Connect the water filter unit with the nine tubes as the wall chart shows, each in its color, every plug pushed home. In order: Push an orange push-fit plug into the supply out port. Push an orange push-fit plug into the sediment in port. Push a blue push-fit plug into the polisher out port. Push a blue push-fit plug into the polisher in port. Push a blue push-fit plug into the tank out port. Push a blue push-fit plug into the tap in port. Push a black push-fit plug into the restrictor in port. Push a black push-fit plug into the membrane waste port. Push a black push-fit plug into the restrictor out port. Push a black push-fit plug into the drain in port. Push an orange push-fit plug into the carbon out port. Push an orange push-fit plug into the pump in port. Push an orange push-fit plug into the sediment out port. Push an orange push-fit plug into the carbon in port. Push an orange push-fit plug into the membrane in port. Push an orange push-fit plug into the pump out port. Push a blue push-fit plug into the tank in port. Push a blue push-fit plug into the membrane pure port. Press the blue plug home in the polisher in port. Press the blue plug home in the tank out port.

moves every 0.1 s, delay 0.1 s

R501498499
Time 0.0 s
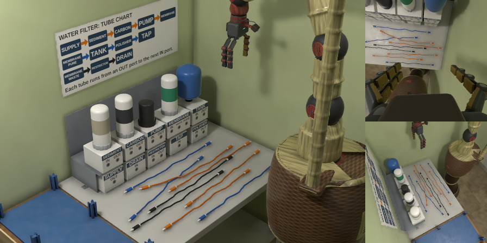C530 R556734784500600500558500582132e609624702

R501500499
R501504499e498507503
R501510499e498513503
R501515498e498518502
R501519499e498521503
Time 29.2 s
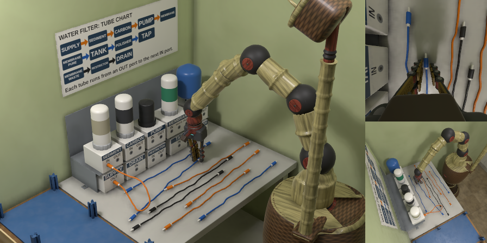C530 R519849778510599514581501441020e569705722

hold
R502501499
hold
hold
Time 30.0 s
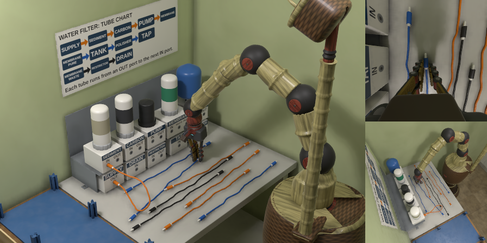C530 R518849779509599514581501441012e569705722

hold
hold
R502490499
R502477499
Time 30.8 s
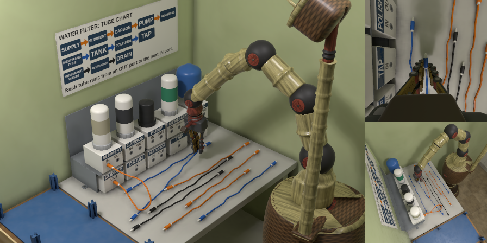C530 R519835778509598515581501441012e575698718

R501433501
R501432501500501499500
R501432500500502500500
R500432500
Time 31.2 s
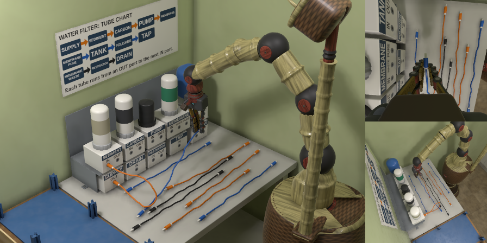C530 R519807778510598514580501440012e584688710

R501432500499502499500
R501432501499502499500
R501433501500502500500
R501432501500502500500
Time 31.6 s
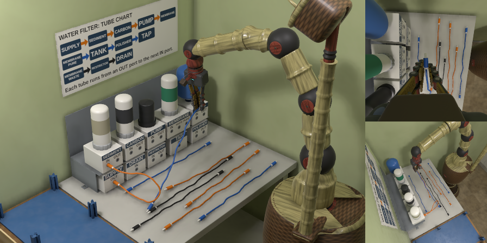C530 R519779778510599514579500438012e591682705

R501432500500503500500
R501433500
R501433500500502499500
R501435497500502499500
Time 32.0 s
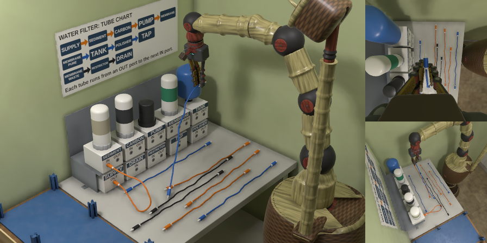C530 R519752778510599514577501436012e594679703

R501448480500503500500
R502466462500503500500
R508491452
R516513458499502500500
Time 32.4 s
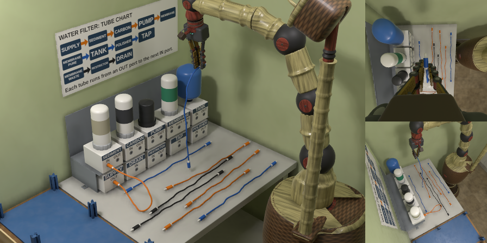C530 R519731771511598513574501433012e596677699

R527526490
R536529526
R539531546
R539533546
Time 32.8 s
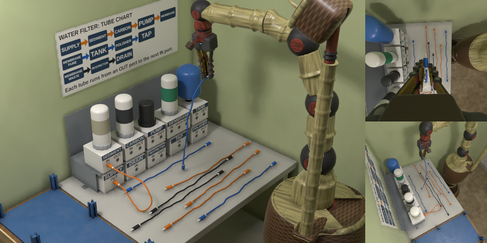C530 R529739764511599513573500432012e604674693

R536536540501498499500
R533541534502496500500
R529547531501494500500
R525551528501493500500
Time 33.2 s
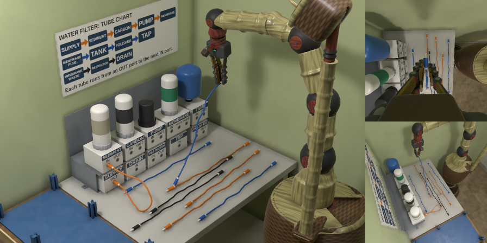C530 R543755783511599512575500433012e607675697

R521556525501492500500
R519558522501491500500
R517559519501490500500
R514560516501489500500
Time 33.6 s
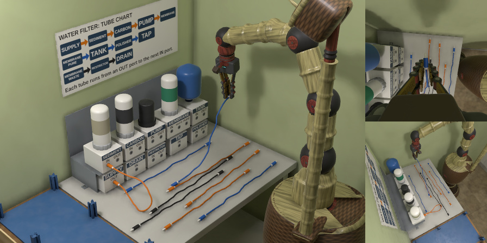C530 R552779794510599513582499442012e606678704

R511562514501488500500
R507562513501485501500
R501563510501480501500
R494561508501476501500
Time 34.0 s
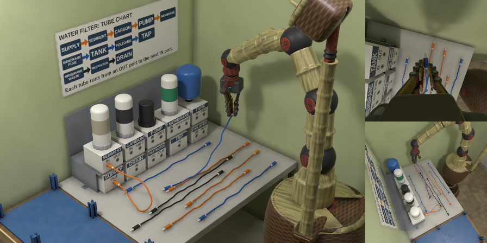C530 R557805800508599515590499457012e602684714

R489552507501471500500
R486540507501466500500
R484526508501464501500
R485518509500464501500
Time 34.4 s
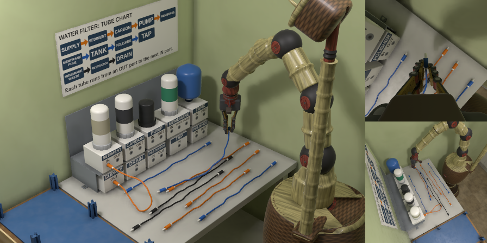C530 R553828804501599517600499497012e596692724

R484512510500464501500
R483510511500465501500
R479512515501467501500
R477515518500470501500
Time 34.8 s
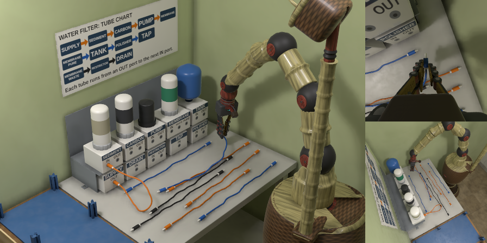C530 R546835809492599515588500547012e593697731

R478517517500479500500
R482514515501489501500
R490507508501496501500
hold
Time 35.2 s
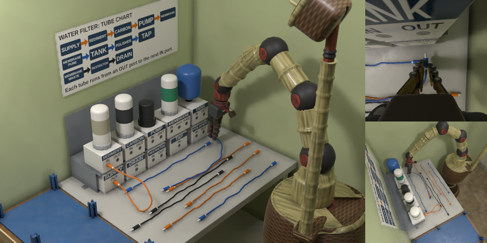C530 R537842816488599511569500572012e588705740

hold
hold
hold
hold
